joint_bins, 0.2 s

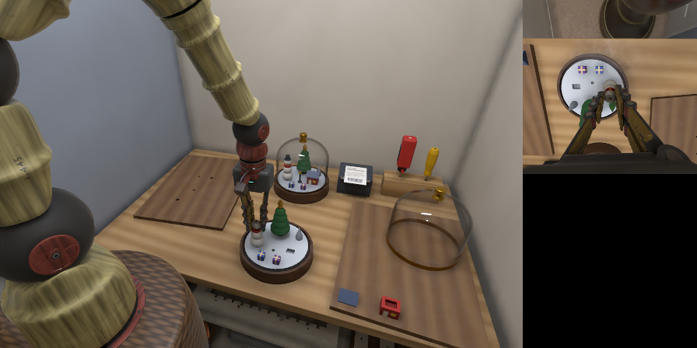R joints 27 1 43 109 0 27 -26, 406 -188 128, 0 0 -100, 2 100 0, 22. Torso joints 285. Base. Camera -164 -379 668, 81 24 -54, 27 -96 -3

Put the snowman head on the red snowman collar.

128 128 128 128 127 129 129 25 128 128 128 128
